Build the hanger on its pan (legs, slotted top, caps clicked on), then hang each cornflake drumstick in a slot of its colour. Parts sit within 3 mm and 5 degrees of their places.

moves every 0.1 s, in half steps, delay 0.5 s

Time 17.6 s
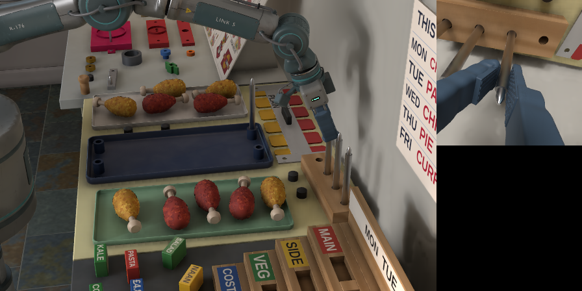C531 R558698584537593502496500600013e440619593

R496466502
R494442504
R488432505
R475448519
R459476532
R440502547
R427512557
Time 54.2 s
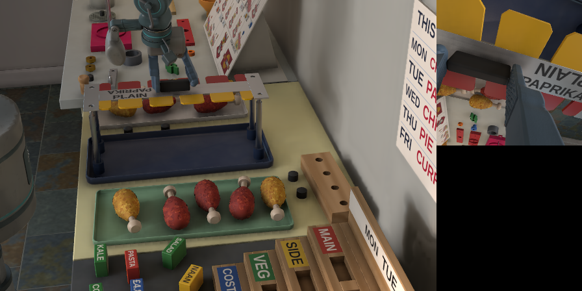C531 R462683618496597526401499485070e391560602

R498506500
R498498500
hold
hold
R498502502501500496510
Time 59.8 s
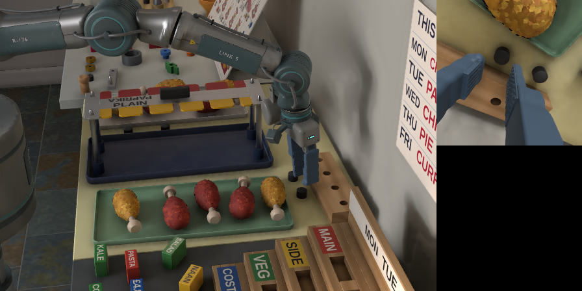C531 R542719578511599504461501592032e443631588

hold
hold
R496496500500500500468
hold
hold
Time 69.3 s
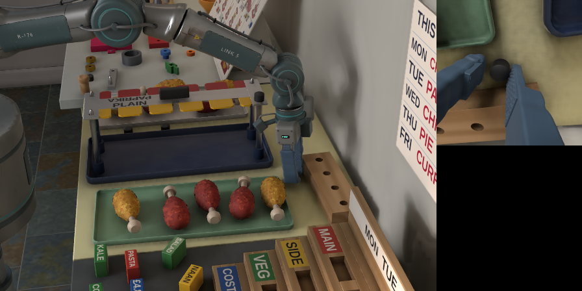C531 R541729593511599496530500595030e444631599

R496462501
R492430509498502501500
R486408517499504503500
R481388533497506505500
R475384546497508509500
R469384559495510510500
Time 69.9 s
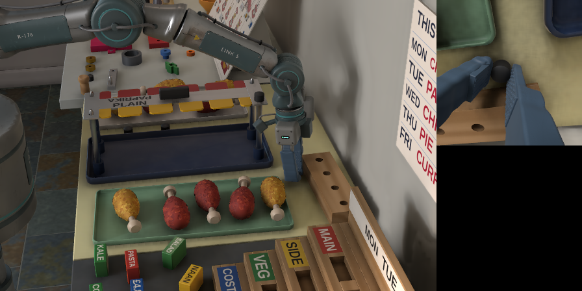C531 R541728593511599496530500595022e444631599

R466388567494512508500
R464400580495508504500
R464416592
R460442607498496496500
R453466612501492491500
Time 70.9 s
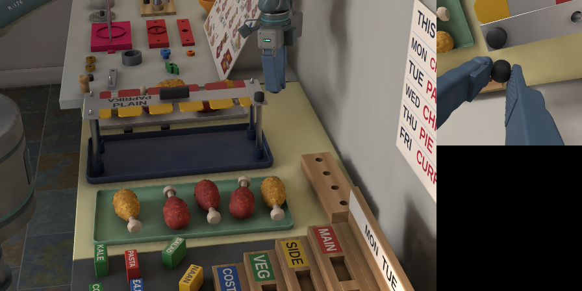C531 R530683620506599491538506592022e432601614

hold
hold
hold
hold
hold
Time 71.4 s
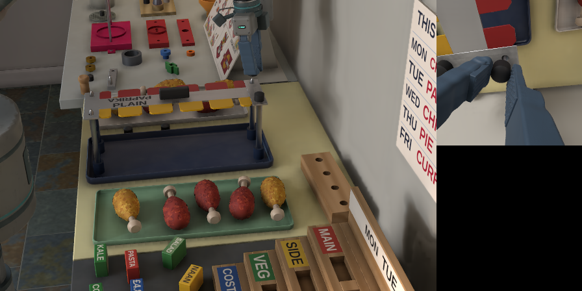C531 R518684640512599495530501595022e423588622

R499498498
hold
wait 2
R496502501
R496510501
R496518501
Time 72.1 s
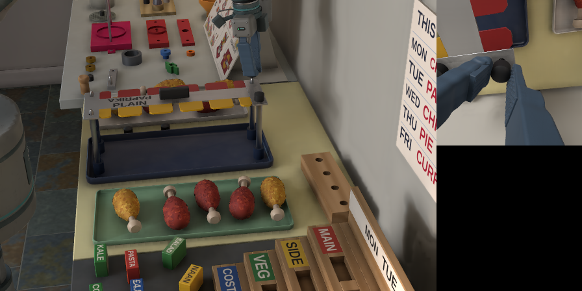C531 R518684640512599496530500595022e423588622

R498524501
R497532499
R497538499
R496544499
R497554499
R497554499
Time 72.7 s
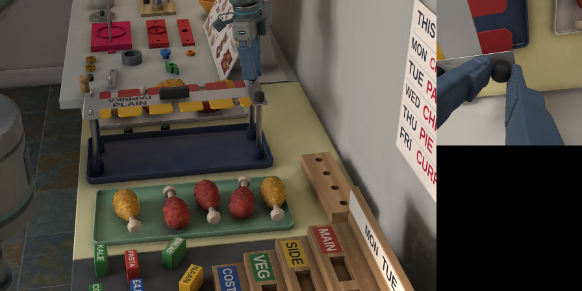C531 R518687640512599496530500595022e423589622

hold
hold
R494536500
R494520500
R496504499
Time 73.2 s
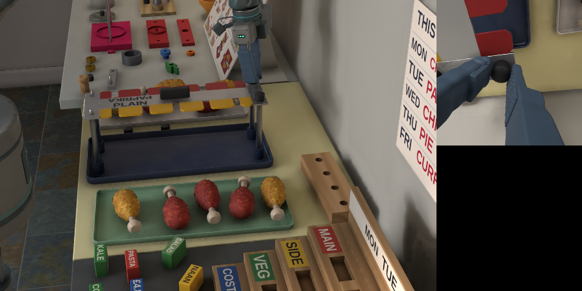C531 R519689640513599495530501596022e425591623

R495488497
R493486498
R493486498
hold
R496488499
hold
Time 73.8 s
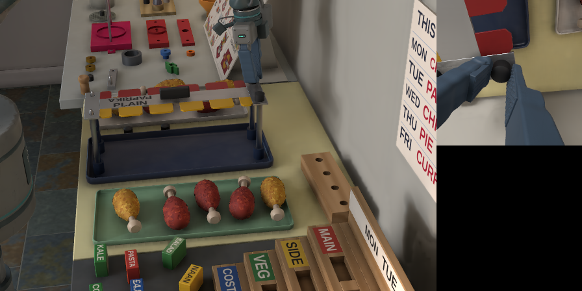C531 R519689640512599496530500595022e424591622

hold
hold
R496490499
R496488501
R496488501
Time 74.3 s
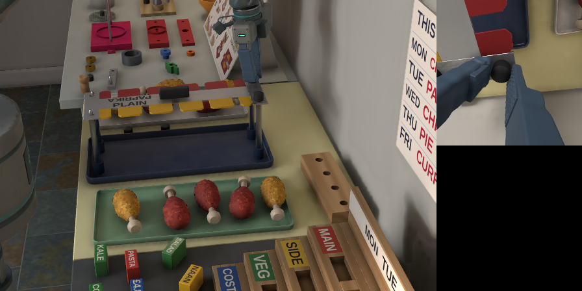C531 R518688640512599497530500595022e423589622

hold
hold
R496500499
R496506499
hold
R496498501498500501510
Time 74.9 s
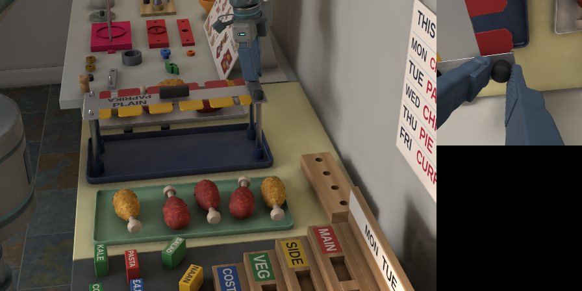C531 R518687640512599497530499595022e423589622

R496494499498500501507
R496494499
hold
hold
hold
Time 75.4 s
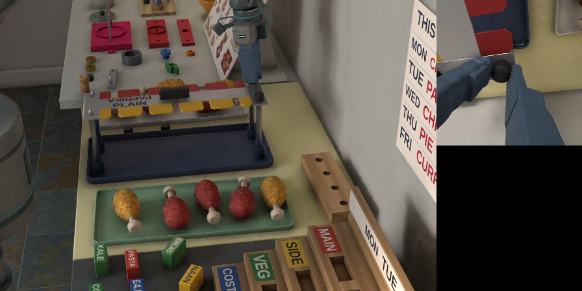C531 R518689640512599497530500595022e424590622

hold
R497486503
R497472505500500500503
R492456507500504500500
R480454508503512503500
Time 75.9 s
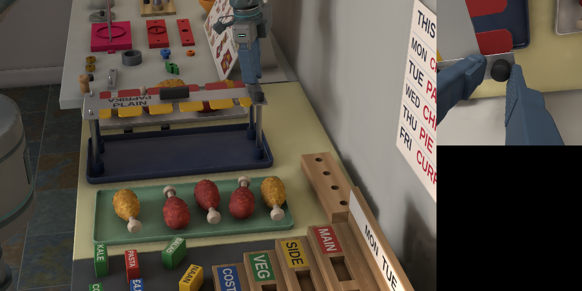C531 R518688640512599496530500595029e424590622

R456466518505528509500
R430484529507544514500
R403508538512556519500
R389522538516562518500
R384540532524556518500
R388554522526548512500
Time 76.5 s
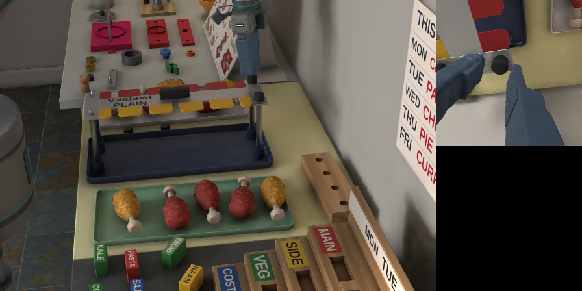C531 R517681641511599496533500594032e422587622

R398570510516544507500
R405578505502544504500
R412586504488544504500
R418590501479544499500
R431588500479538497500
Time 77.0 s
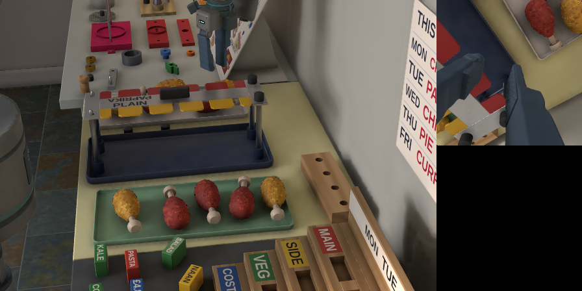C531 R494684650497600507572497570032e413578622

R447578499484530496500
R469558499490518499500
R486538498
R497516497498502500500
R497504497
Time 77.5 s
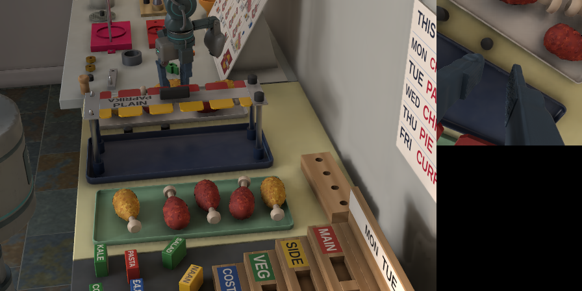C531 R470706652499600508593499536032e408574625

hold
hold
hold
hold
R500498500
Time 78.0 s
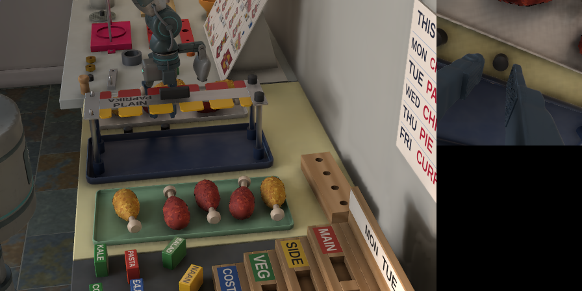C531 R463720651501600500598500522032e411578630

hold
hold
hold
R498506498
R498516498
R498534500
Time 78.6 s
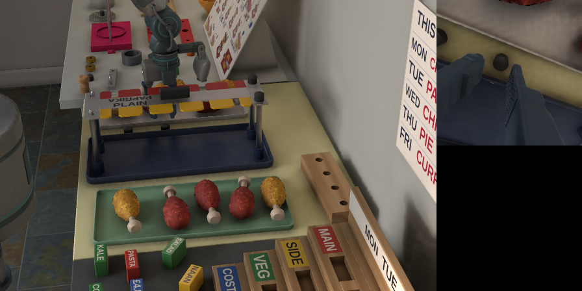C531 R463720651501600500598499522032e411578630

R498544500
R496540499
R494526499500500500468
R494510501
R494502501
R496498499
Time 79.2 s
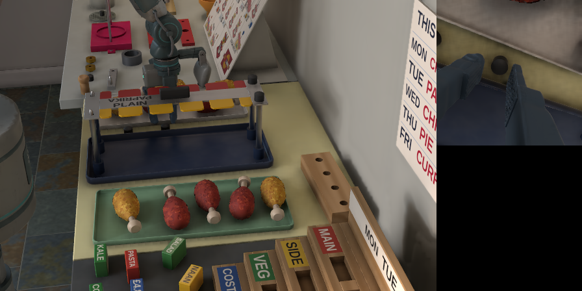C531 R463725651501600500598499522032e413580631

hold
hold
hold
hold
R498486500
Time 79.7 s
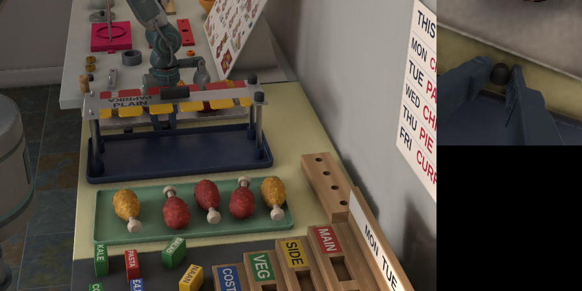C531 R463730652501600500598499522022e416584633

R496468499
R491440494500502502500
R483418486497504505500
R469402475494508511500
R454396468493510513500
R440396464493508513500
R429400463496506510500
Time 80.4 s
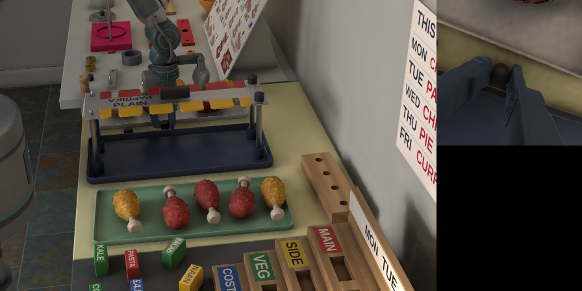C531 R462726651501600500598500522022e414583632

R419412465501504504500
R410420464506502499500
R407430458509498493500
R410440451507494491500
R422462440503492492500
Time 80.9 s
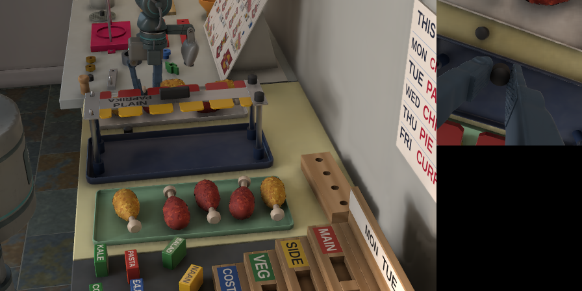C531 R450699643492600496598509515022e395564623

R440484435499490494500
R464504451497492495500
R481514472
R492512490498498500500
hold
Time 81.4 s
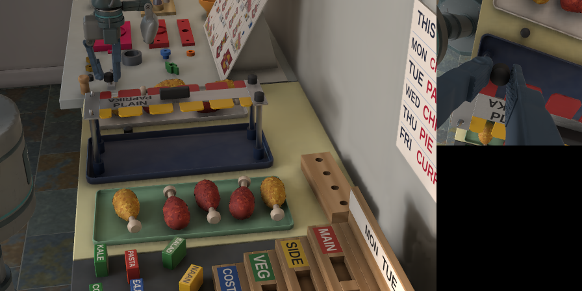C531 R430683634497600501599502517022e371552613

R496498499
hold
hold
hold
R498506500
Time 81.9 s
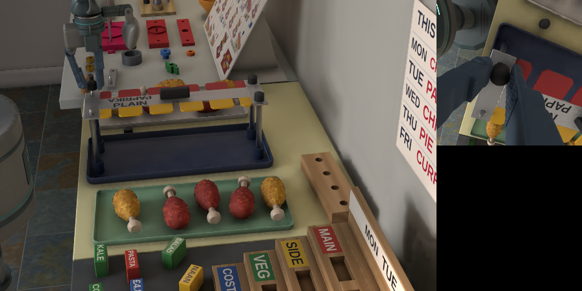C531 R424685625500600500598500522022e362550608

R498516500
R498526500
R498530500
R498532500
R498532500
R496532499
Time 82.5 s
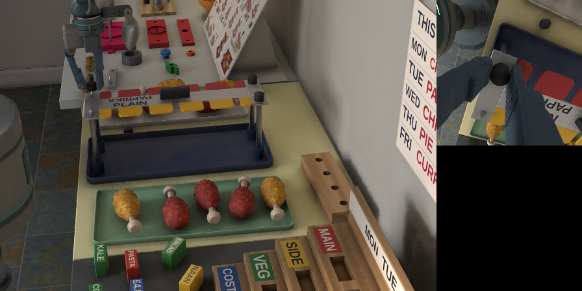C531 R423686625500600500598500522022e362550608

hold
hold
R496522499
R494510499
R496498499
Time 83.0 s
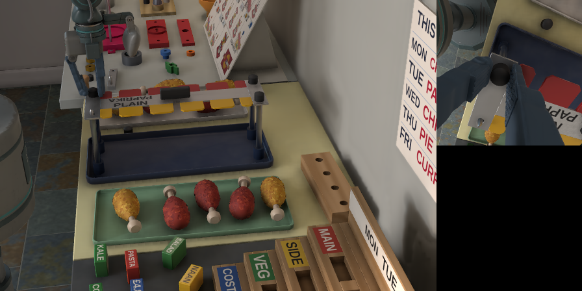C531 R424690625500600500598500522022e367551610

R496490499
R496488499
hold
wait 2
R498490500
R498488500
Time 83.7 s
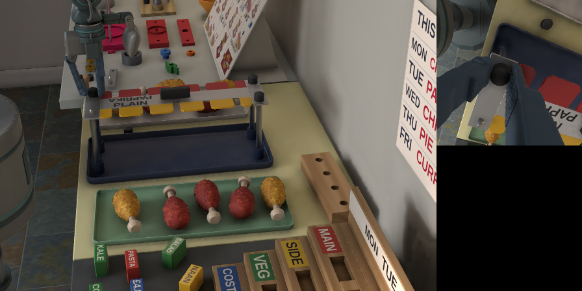C531 R424689625500600500598500522022e366551609

hold
hold
hold
R498502500
R498506500
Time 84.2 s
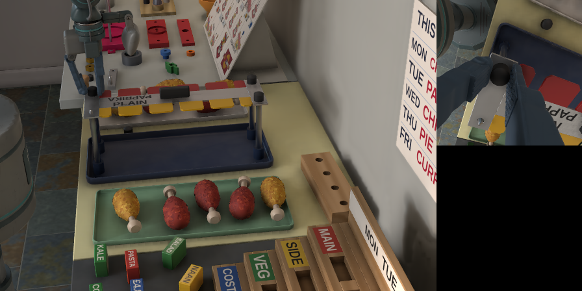C531 R423689625500600500598500522022e365551609

R498506500
R498498500500500500510
R496496499500500500507
hold
hold
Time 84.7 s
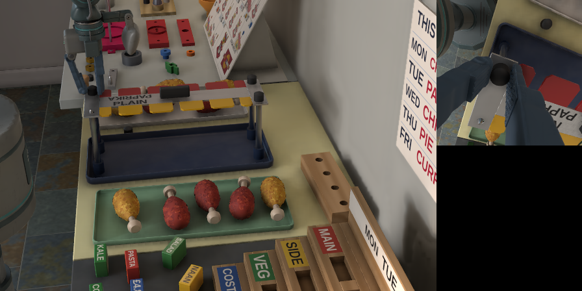C531 R423689625500600500598500522022e365550609

hold
hold
hold
hold
hold
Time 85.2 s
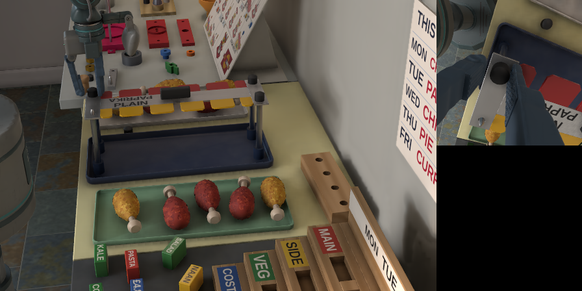C531 R423689625501600500598499522029e366551609

R500484500
R502470502500500500503
R503458507500502502500
R502460517501506504500
R511484541502510509500
R520518563506514511500
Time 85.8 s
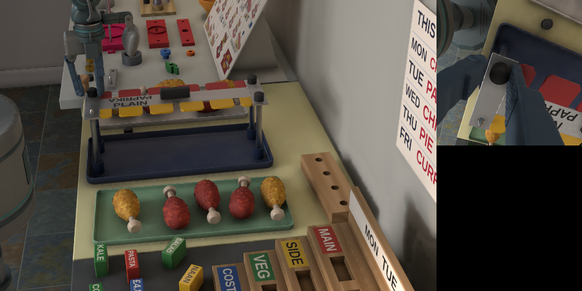C531 R423689625500600500598500522029e366551609

R537556574514508515500
R547580572521502511500
R550598560512494500500
R542608546499490490500
R529606533488490484500
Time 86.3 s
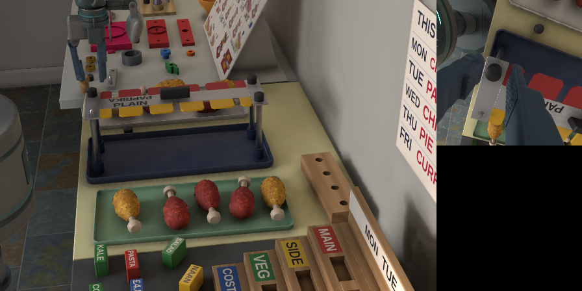C531 R425682631496600501598503517032e363550609

R520598522487492483500
R512572513491494486500
R504546503
R500520498499500496500
R498506498
